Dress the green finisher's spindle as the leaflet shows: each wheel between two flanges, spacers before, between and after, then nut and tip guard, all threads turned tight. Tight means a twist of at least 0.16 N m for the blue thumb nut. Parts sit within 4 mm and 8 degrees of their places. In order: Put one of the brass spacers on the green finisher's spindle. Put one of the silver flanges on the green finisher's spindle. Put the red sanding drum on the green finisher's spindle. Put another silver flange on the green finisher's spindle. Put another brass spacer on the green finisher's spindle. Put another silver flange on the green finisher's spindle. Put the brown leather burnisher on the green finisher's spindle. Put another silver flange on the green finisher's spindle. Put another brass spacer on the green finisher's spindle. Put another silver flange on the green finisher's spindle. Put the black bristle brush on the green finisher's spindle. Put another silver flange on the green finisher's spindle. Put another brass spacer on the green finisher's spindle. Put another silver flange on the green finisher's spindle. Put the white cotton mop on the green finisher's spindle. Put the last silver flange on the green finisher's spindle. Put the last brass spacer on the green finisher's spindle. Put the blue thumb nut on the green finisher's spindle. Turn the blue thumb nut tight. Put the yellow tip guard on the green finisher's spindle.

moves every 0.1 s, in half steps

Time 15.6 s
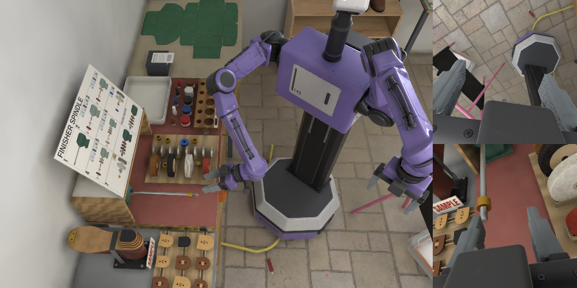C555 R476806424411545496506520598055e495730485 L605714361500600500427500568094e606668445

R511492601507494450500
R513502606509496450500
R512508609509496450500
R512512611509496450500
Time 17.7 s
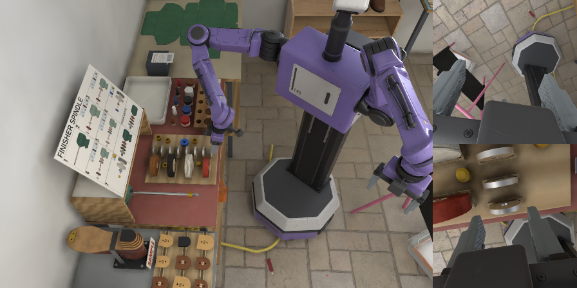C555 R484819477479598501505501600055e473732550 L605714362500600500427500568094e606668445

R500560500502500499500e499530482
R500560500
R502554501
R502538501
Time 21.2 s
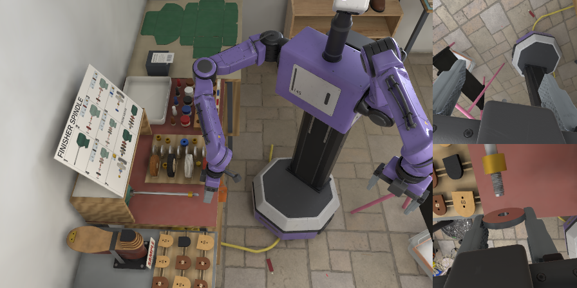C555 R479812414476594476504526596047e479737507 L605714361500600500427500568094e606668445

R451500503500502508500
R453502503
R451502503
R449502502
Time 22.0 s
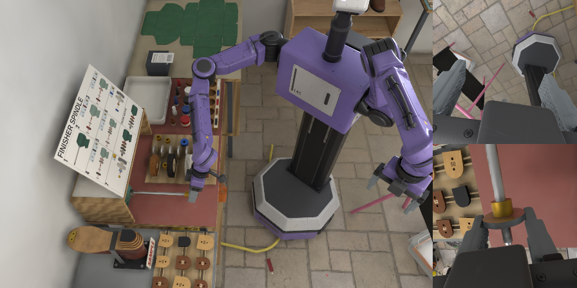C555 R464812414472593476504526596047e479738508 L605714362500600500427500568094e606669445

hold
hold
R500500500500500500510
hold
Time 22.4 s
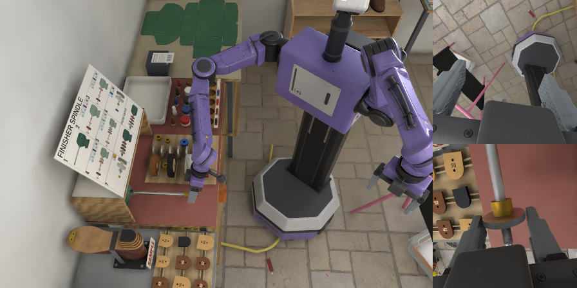C555 R464812414472593476504526596052e479739509 L605714361500600500427500568094e606669445

hold
R507486504
R521464509
R526454518499510498500
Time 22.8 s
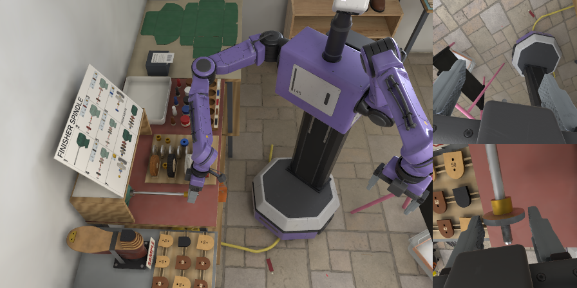C555 R464812415472593476504526596057e478737509 L605714361501600500427500568094e606669445

R525458524500524494500
R519472532501540489500
R515484537500548485500
R511492540500550485500
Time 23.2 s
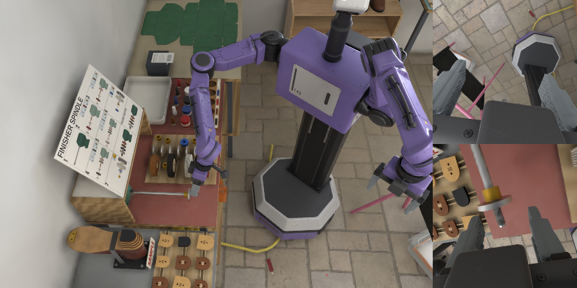C555 R468805419472594480521526594057e477734511 L605714362500600500427500568094e606669445

R510496543500550485475
R510496545500552485500
R511496547500552485500
R511498547498552486500
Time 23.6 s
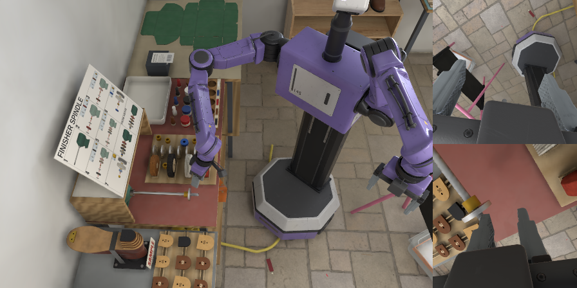C555 R470805426476596487548523584032e476733515 L605714362500600500427500568094e606669445

R509498547498552486500
R511500547500552485500
R509500547500552485500
R512500549500550485500
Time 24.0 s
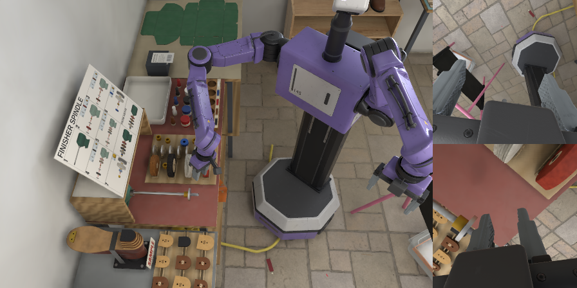C555 R472804433480598493572519567032e475734519 L605714362500600500427500568094e606669445

R510500549500550485500
R512500549500550485500e491510534
R511500547500552485500e493512535
R511500547500552485500e493512535
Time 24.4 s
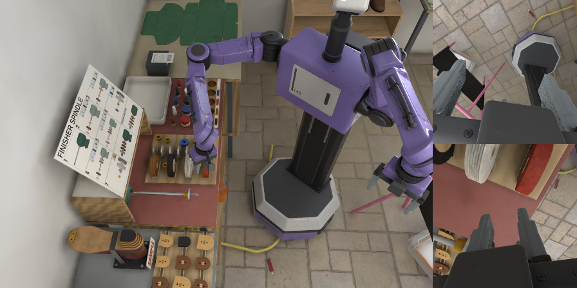C555 R473804441487599497589513545032e473735525 L605714362500600500427500568094e606669445

R511500547500552485500e494514539
R511500547501552487500
R512500549500552485500
R510500545501550487500
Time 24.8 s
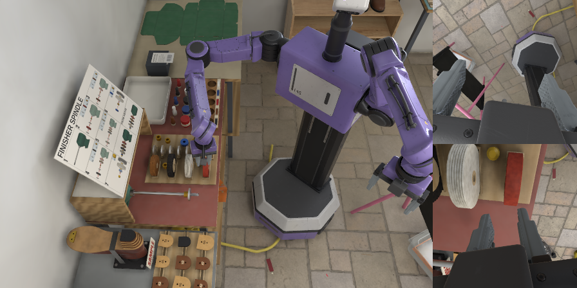C555 R475804448493600499598507517032e473737531 L605714361500600500427500568094e606668445

R510500543501546487500
R507500533499536490500
hold
hold
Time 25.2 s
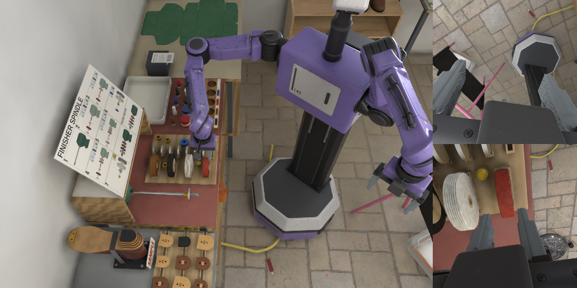C555 R476804454499600500600501497032e472738537 L605714362500600500427500568094e606668445

hold
hold
R502502499
R502514499
R500532500
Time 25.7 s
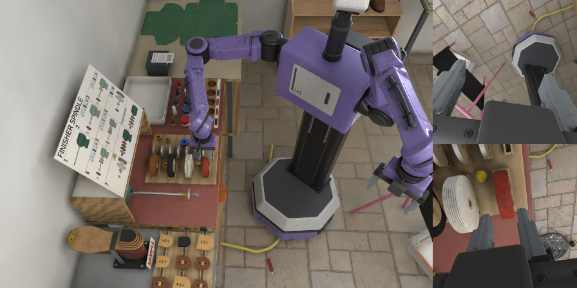C555 R477805454500600500600500495032e472738538 L605714361500600500427500568094e606668445

R500550500
R500560500
R500560500
R500554500500500500500
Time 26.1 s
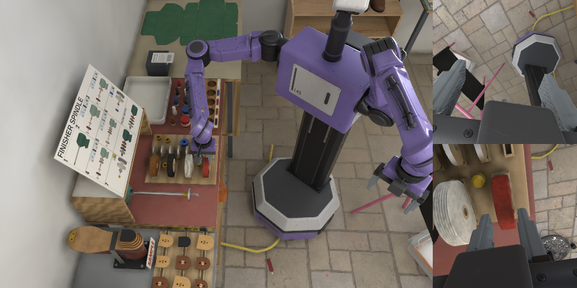C555 R477813454500600500600500495032e472741536 L605714361500600500427500568094e606668445

R500538500
hold
hold
R500502500500500500477
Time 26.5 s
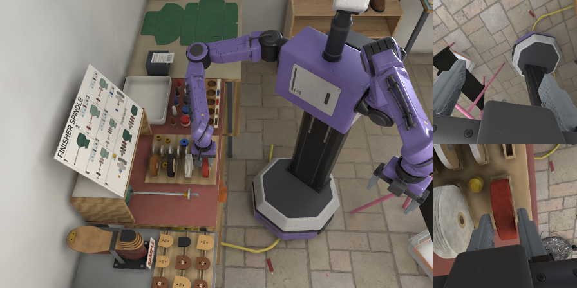C555 R477818454500600500600500495032e473743536 L605714361500600500427500568094e606668445

hold
hold
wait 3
R501478502
R501456498498500501500
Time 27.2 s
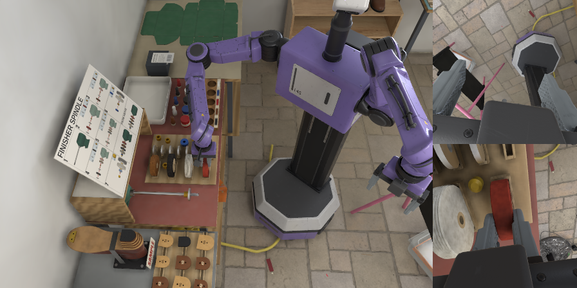C555 R477818454500600500600500495022e473743536 L605714361500600500427500568094e606668445

R505438474488500501500
R512436445477500500500
R518448408467500501500e502506477
R520460380459500501500e504520463
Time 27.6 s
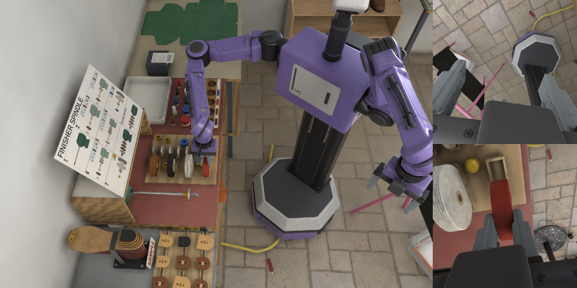C555 R478808448500600491600500495022e472741535 L605714362500600500427500568094e606668445

R517474360455500502500
R512482356453500503500
R503486368457500502500
R498492390463500502500
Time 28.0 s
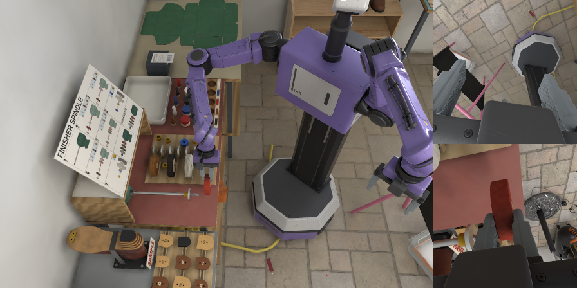C555 R480805426498595468600500495022e474745527 L605714361500600500427500568094e606669445

R497494428475500501500
R497496461
hold
R499500496
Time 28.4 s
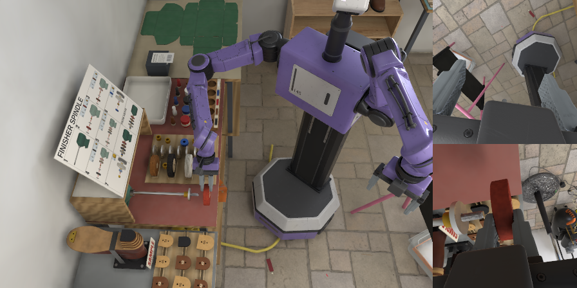C555 R479804417498591458600500495022e475747523 L605714361500600500427500568094e606669445

hold
hold
R485500500499500504500
R469500500500500506500
R461500503
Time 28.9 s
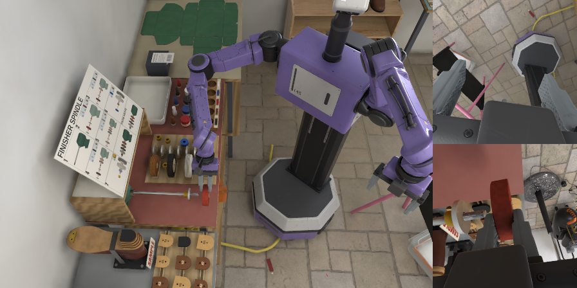C555 R478804417497591458600501495022e475747523 L605714361500600500427500568094e606669445

R459500503499500504500
R457500504
R453500503
R451500503
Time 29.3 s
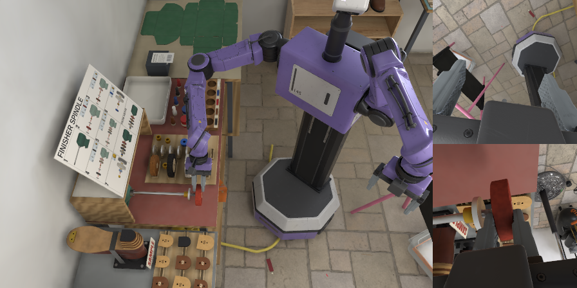C555 R471805417495591458600503495022e475747524 L605714361500600500427500568094e606669445

R453500503
R465500501
hold
hold
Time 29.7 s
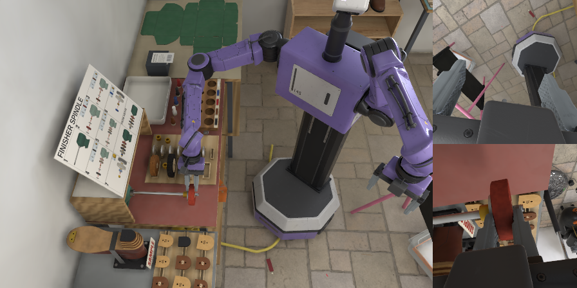C555 R465805418495590458600503495022e475747524 L605714362500600500427500568094e606669445

hold
hold
R500502500500502500512
hold
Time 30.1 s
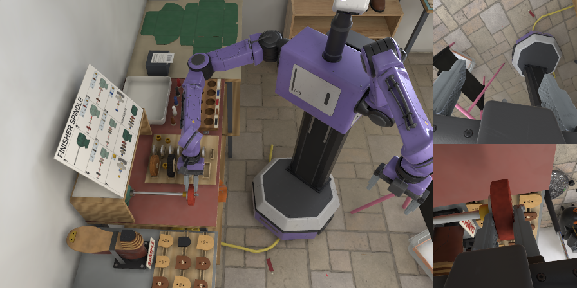C555 R465805418495591458600503495034e475747524 L605714362500600500427500568094e606669445

hold
R500500500
R501496502
R501480510501496502500
R502466522503492503500
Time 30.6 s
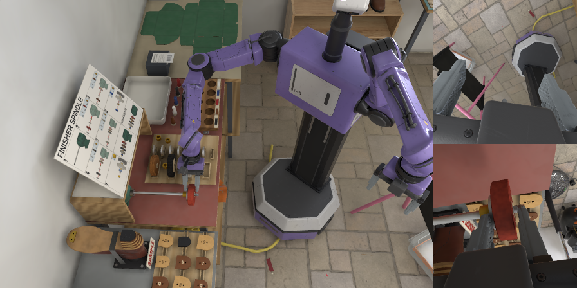C555 R465804418495591458600503495034e474746524 L605714361500600500427500568094e606669445

R506468536508482506500
R510482545511470509500
R511498553515460510500
R512508557516456512500
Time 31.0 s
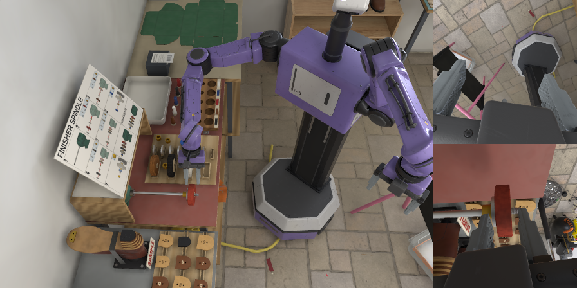C555 R466800424496592462599508508034e473743529 L605714362500600500427500568094e606669445

R512514559518454512500e496492530
R513518563518454514521e497496532
R513518563518454514500e497492532
R513518563516454514500e497488532
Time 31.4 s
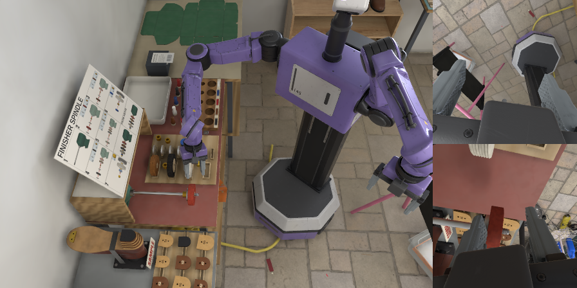C555 R468803434498595470593513533055e473742534 L605714361501600500427500568094e606668445

R513518561516454514500e497488528
R511520561518454514500
R511520561518456514500
R511520563518456514500
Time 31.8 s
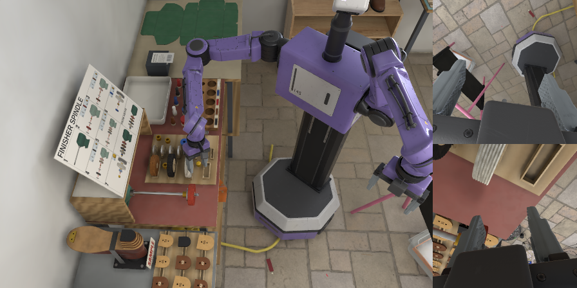C555 R470806443497597478581515557055e472740538 L605714362500600500427500568094e606669445

R511520563518454514500
R511520563518454514500
R511520561516454514500
R511520561516456512500
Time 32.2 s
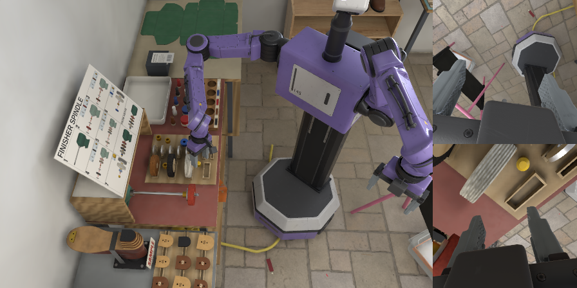C555 R472809453494599486563515576055e472738543 L605714362500600500427500568094e606669445

R511520561518456514500
R509520562518456514500
R509518562518454514500
R509518562518454514500
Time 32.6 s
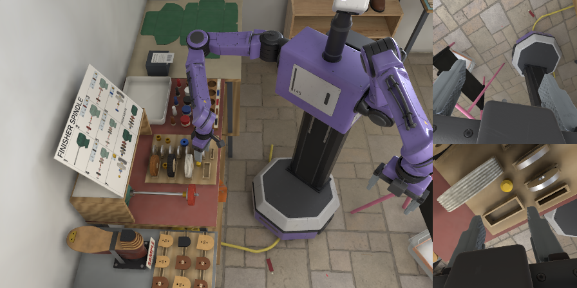C555 R473812463489599493541511590055e473736548 L605714361500600500427500568094e606669445

R511518561518454514500
R509518562516456514500
R510518557516458512500
R508516552513462511500e507500531
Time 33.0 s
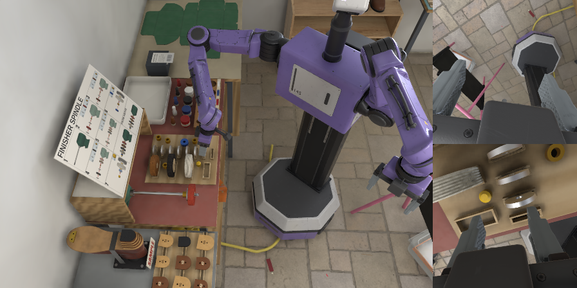C555 R474815471483599498520505598055e473735552 L605714361500600500427500568094e606669445

R506512536510472507500e504504522
hold
hold
hold
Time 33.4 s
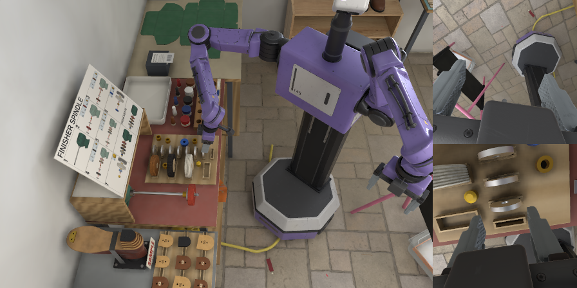C555 R475817477480598500505501600055e474736555 L605714362500600500427500568094e606669445

hold
hold
R500514500
R500532500
R500552500
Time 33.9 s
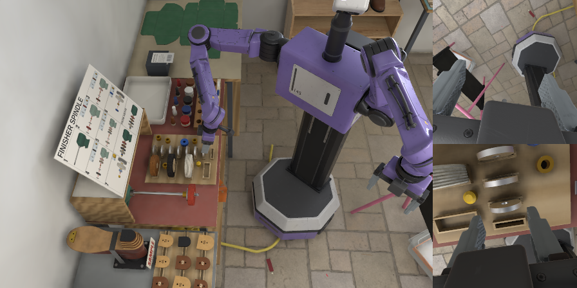C555 R475818477479598501505500600055e474736554 L605714362500600500427500568094e606669445

R500562500
R500562500
R500554500501500502500
R500538500
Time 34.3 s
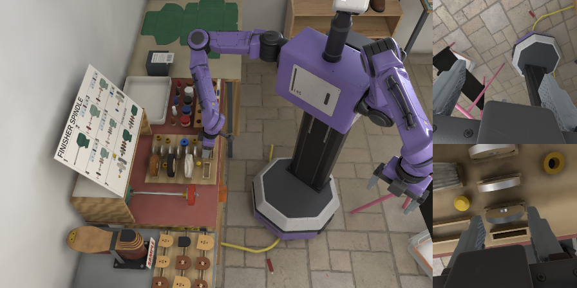C555 R475828477479598501505500600055e473739551 L605714361500600500427500568094e606669445

hold
hold
R500502500500500500481
hold
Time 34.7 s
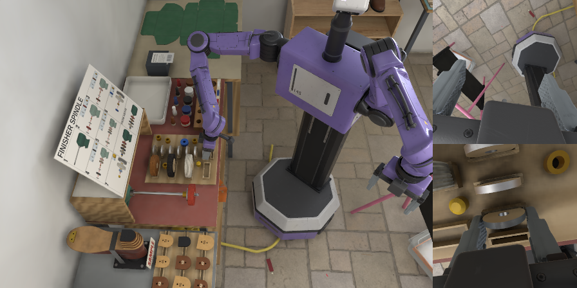C555 R475830477479598501505500600048e473740550 L605714361500600500427500568094e606669445

hold
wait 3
R500476500
R502454493496500499500
R506436463487500499500
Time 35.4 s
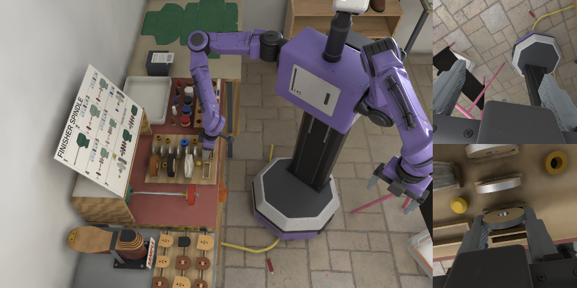C555 R475828477479598501505500600047e473739551 L605714361501600500427500568094e606669445

R513434426477500500500
R517444389469500502500e495500460
R521456367468500503500e493508440
R522468357465500501500
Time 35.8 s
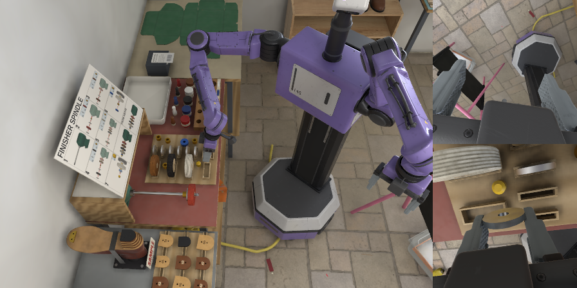C555 R477819463478597488505513599047e473738547 L605714362500600500427500568094e606668445

R523472352465500501500
R523474350465500501500
R520474349465500501500
R514478349465500501500
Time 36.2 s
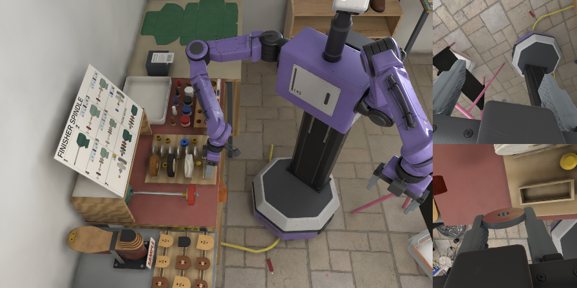C555 R480814440477593471506531595047e472740533 L605714362501600500427501568094e606668445

R509482352465500501500e515530421
R502486366468498503500
R498490390473498501500
R497494428482500501500
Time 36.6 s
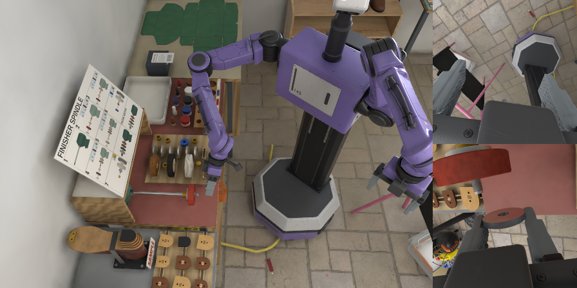C555 R481812418477587456505546589047e475744521 L605714361501600500427500568094e606668445

R497496461
hold
R499500496
hold
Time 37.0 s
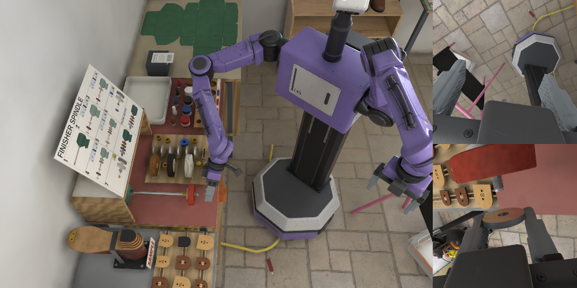C555 R481812413476585452505550586047e476745519 L605714362500600500427500568094e606668445

hold
hold
R480500502500498506500
R461502503499498513500
R449502504
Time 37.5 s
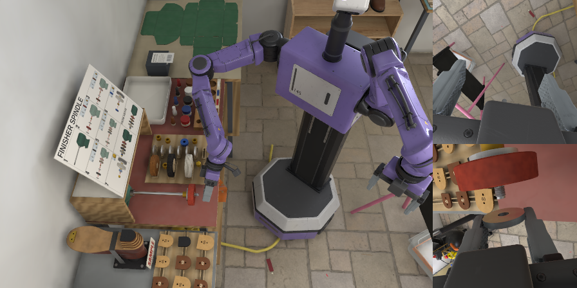C555 R478812413474584452502550586047e476745519 L605714361500600500427500568094e606668445

R451502503500500508500
R451500503
R451500501
R449500502
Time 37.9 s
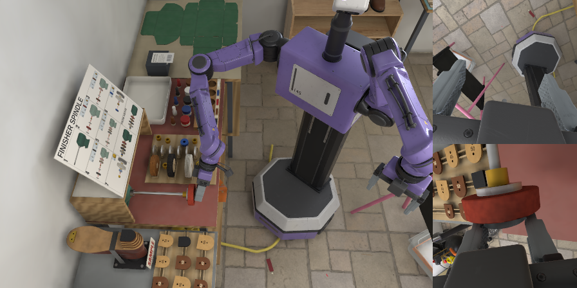C555 R470812414472583452501550587047e475744520 L605714361500600500427500568094e606668445

R451500501
R463500502
R478500502
hold
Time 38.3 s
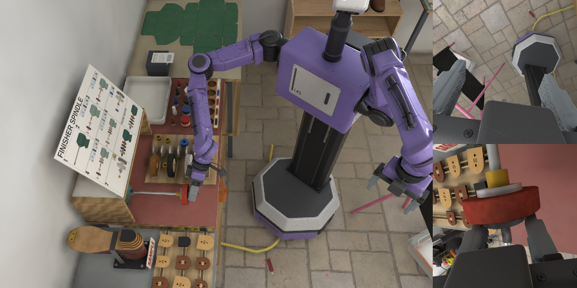C555 R464812414472583452501550587047e475744521 L605714362500600500427500568094e606668445

hold
hold
hold
R480498502498500494500
R457498502499500488500
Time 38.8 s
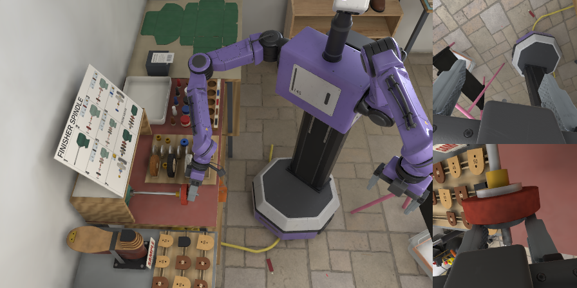C555 R464812414472583452501550586047e475744521 L605714361500600500427500568094e606668445

R424498504e499512504
R404498504
R391500505
R385500505
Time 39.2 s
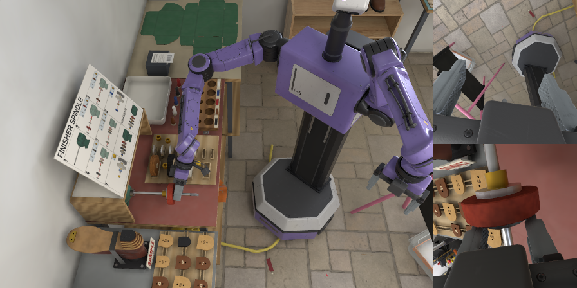C555 R448812415477584452504550586047e475746522 L605714362500600500427500568094e606668445

R383498506
R383498506
R393498505
R406500505
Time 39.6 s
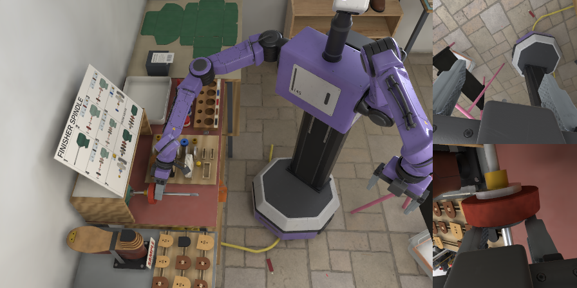C555 R431812416477585452504550586047e476747518 L605714361500600500427500568094e606668445

R430500503
R449498504
R471500502
hold
